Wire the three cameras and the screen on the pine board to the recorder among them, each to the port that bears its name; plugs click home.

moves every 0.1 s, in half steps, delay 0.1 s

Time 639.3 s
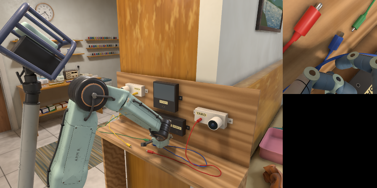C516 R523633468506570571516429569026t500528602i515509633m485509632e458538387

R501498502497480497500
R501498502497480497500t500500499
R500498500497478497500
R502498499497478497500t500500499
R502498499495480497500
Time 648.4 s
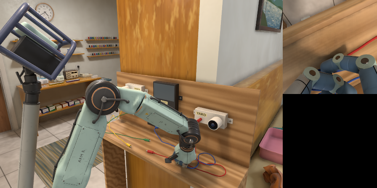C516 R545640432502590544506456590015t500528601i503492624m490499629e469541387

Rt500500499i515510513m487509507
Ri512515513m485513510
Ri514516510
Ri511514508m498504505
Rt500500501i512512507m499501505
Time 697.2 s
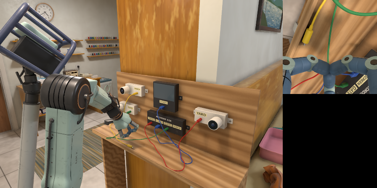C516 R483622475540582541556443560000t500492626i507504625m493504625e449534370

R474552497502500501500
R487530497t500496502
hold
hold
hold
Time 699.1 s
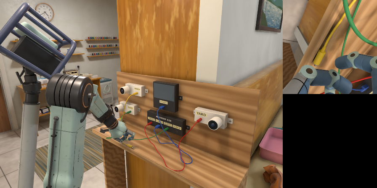C516 R478631475539582542557443559024t500526607i515509632m485508632e450534374

R501514487
R499530475499500498500
R498536478
R499534490
R506526500
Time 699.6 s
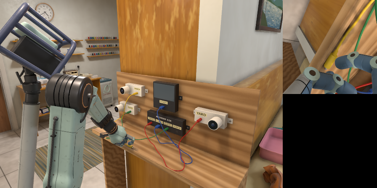C516 R478637471540582541556443559026t500528602i515509632m485509632e450534373

R511516509
R512512511500502500500
R508512508t500500499
R506510507500506500500t500500498
R504506505500508500500
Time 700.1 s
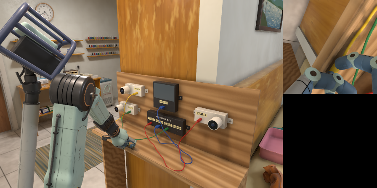C516 R480641473540582541557443559026t500528602i515509632m485509632e451535378

R501500504500508500500
R501498504500508500500t500500501
R503500503500508500500
R503500503500508500500
R503500503500510500500t500500501
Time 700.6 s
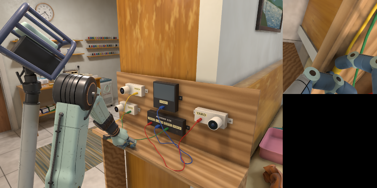C516 R481641474543582538561443554026t500528602i515509632m485509632e451535381

R501496504500508500500
R498480501500506500500
R497464497500504500500t500500499
R495462497500514500500t500500498
R497472503500526500500
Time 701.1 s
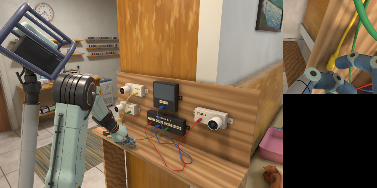C516 R481636474546582534565443550026t500528602i515509632m485509632e451535380

R496486509500532500500
R497494511500534500500t500500501
R498496509500536500500
R498496509500538500500t500500502
R499498511500538500500
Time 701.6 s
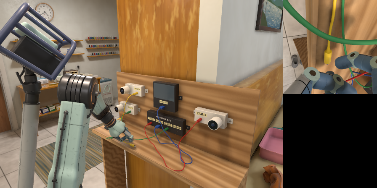C516 R480633475554582519577443527026t500528602i515509632m485509632e451537387

R499498511500536500500
R498496509500536500500
R498496509500536500500t500500499
R499498511500538500500t500500498
R499498511500538500500
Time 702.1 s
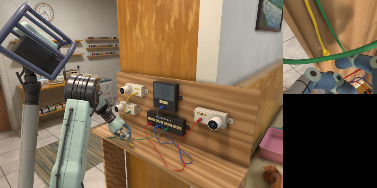C516 R480632477557582499582443499026t500528602i515509632m485509632e450540399

R501496510500536500500
R501496510500536500500t500500501
R500496508499536498500
R500498508499536498500
R501498510500536500500t500500501
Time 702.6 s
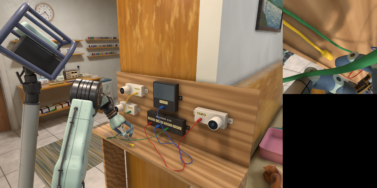C516 R480631479554582480576442471026t500529602i515509632m485509632e450545410

R501496510500536500500
R500496508500534500500
R500498508500532500500t500500499
R500498506500526500500t500500498
R499500504500520500500
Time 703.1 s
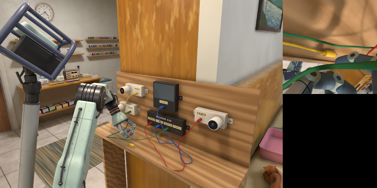C516 R480630481545582464564442449026t500529602i515509632m485509632e451551420

R501500502
Rt500500501
R500500500500500500500
hold
Rt500500501
hold
R501506498499498502500
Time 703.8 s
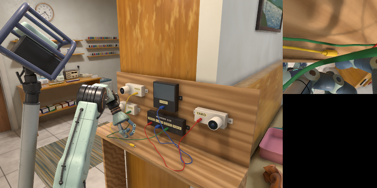C516 R480630482542582461560442445026t500529602i515509632m485509632e451553422

R504518493495494505500t500500499
R507532488491492507500
R507542488491494507500
R504540493493496506500
R501532496
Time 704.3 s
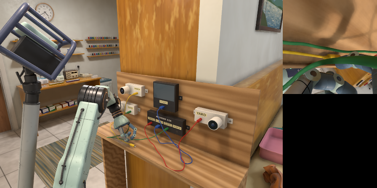C516 R481636479541582459565442450026t500529601i515509632m485509632e452554423

R499520498t500500501
R500508500
hold
hold
hold
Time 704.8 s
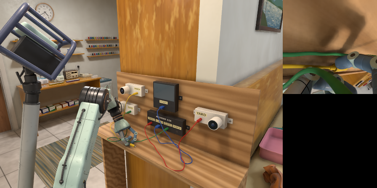C516 R481641479540582458566443452026t500529602i515509632m485509632e452556425

Rt500500499i491495502m509495502
Ri488493496m512493496
Ri488493495m512493495
Ri486492490m514492490
Ri485494487m515494487
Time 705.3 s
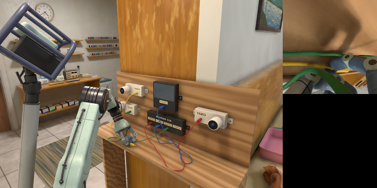C516 R481641479540582458566443452016t500529601i509504632m491503632e452555425

Rt500500501i485496487m515496487
Rm515498488
Ri486499490
Rm514500490
hold
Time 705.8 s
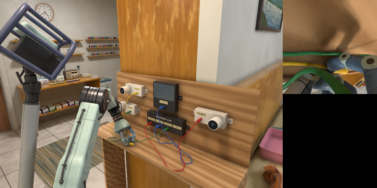C516 R481641479540582458566443452014t500529602i508500630m492499630e452555425

hold
R499478502
R495456505500498500500
R498438507502490501500
R503432510503480503500
R508436508505472503500
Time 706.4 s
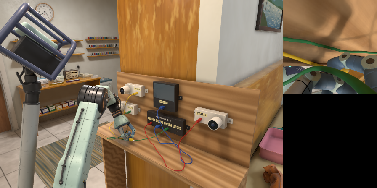C516 R480633480541582460568443453014t500529602i508500630m492499630e452553422

R512448507505468503500
R516460506507466502500
R520470505507464504500
R522474504507462504500
R522478504507464504500
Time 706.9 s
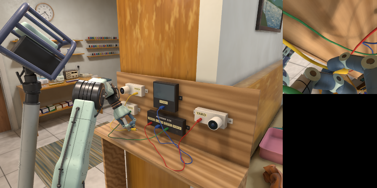C516 R484620483547585478581448473014t500529602i508500630m492499630e451546411

R522484504507464504500
R524486504507462504500
R526488503507464504500
R526492503507464502500
R527494501507464502500
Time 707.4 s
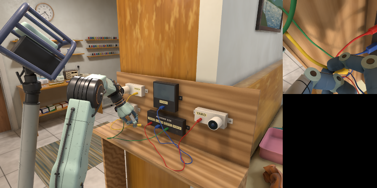C516 R491615484548588500588452499014t500529602i508500630m492499630e453541399

R527496501507464504500
R527498501507464504500
R528500503505464505500
R529500500505462505500
R529502500507464504500
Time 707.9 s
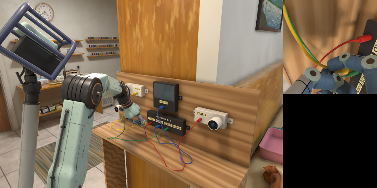C516 R498615485541589520585455526014t500529602i508500630m492499630e453538390

R529502498507464504500
R529504500507464504500
R529506498507464504500
R534506495507464502500
R546502481504472501500
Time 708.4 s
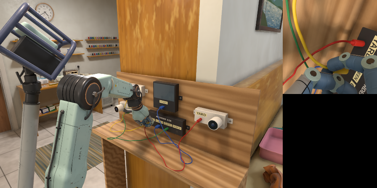C516 R505616486527589538574456550014t500529602i508500630m492499630e453537386

R561502464502484501500
R573502448502492501500
R577502441
R575512443
R568526454498500499500
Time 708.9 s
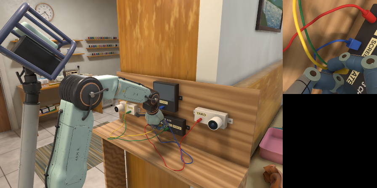C516 R522616475520587544567455559014t500529602i508500630m492499630e454537385

R548540472
R524546491
R508532500
hold
hold
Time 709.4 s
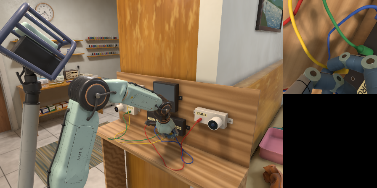C516 R533625469520588543567456559014t500529602i508500630m492499630e458538388

hold
hold
hold
R506494498501498502500
R512486499499494502500
R516484500499494502500
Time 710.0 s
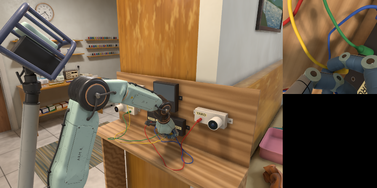C516 R533625469520588544567456560014t500529602i508500630m492499630e459539388

R516486500499494502500
R513494501
R511502501
R511504503
R511504503
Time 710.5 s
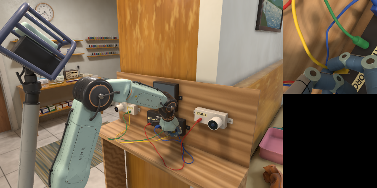C516 R537622469516589543565457563014t500529602i508500630m492499630e461540390

R509506504
R509504504
R508500506
R508498508
R510500512
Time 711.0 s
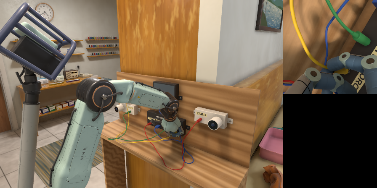C516 R539623470516589543565457563014t500529602i508499629m492499629e463541392

R512500513
R515500517
R516500518
R518502520
R518502520
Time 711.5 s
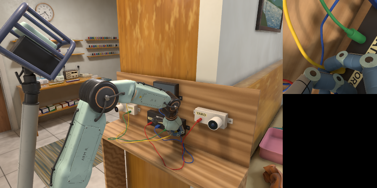C516 R541623472516589543565457563017t500529602i509494626m492493626e465542393

R515504517
R512502513
hold
Rt500500499
hold
R505502505
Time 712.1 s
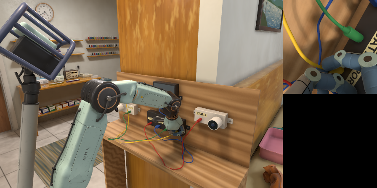C516 R542623473517589543565457563019t500529602i508492625m492491625e466543394

R499502498
R495502495
R492502494499500502500
R494502493
R496502495
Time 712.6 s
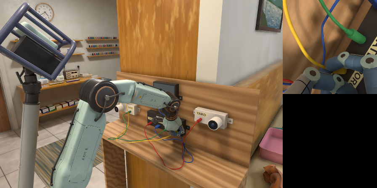C516 R541623471516589543565457563014t500529601i508498629m492497628e465542393

R497500497t500500501
Ri486499490m514500490
Rt500499500
Rt500499499i486498490
Ri506503507m494503508
Ri512508505m487508506
Ri515513510m485513510
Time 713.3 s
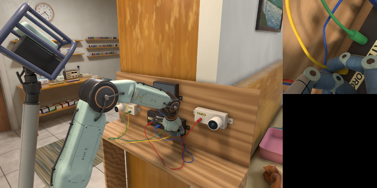C516 R540623471516589543566458563014t500528601i509500630m492499630e464541393

Rt500501501i516514509m485516509
Ri510508507m489511507
Ri502502505m496503505
Ri498499504m500499504
Ri497499504m502498504
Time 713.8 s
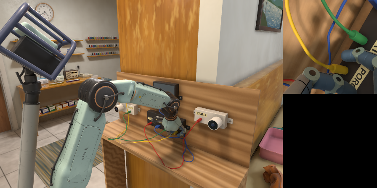C516 R540623471516589543565458563042t500529602i526514642m475515642e464541393

hold
hold
hold
R483488484t500487513i500501489m499501488
R464476467t500462530i512507497m486508494
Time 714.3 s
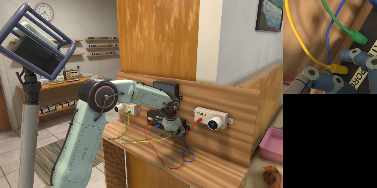C516 R540623471516589543566458563038t500529603i523513646m477513646e464541393

R444462458t500426542i523514502m475515501
R432456457t500430531i525514507m475515508
R424452459499496496500t500455515m484509506
R421450462500494492500t500478501
R420448466502492491500
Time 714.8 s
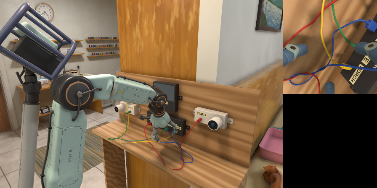C516 R523612460518588544563456564090t500450647i547527647m452528646e449535380

R417446471502490491500
R416448476501488489500t500498500
R415446480501488487500
R420448483500488485500
R425452486502486485500
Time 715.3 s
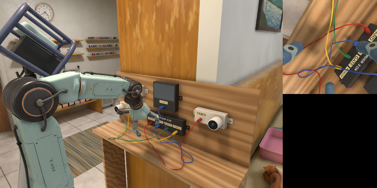C516 R501597453523585547552448568096t500444647i548528647m451528647e431533359

R441462490503486487500
R459474495501488489500
R479486500500492494500
hold
R498500501500500500500
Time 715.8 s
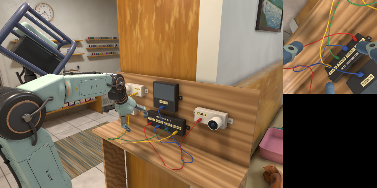C516 R489589451527582551539442572096t500444647i548528647m451528647e429536343

hold
hold
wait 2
R500502500
hold
hold
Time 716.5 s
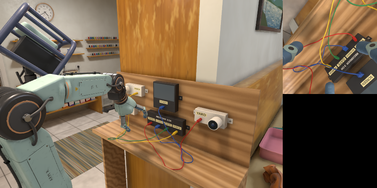C516 R489590451527582551539442572096t500444647i548528647m451528647e430536343

hold
hold
hold
hold
hold
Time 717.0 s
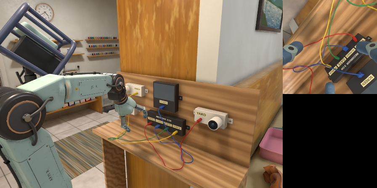C516 R489590451527582551539442572096t500444647i548528647m451528647e430536343

hold
hold
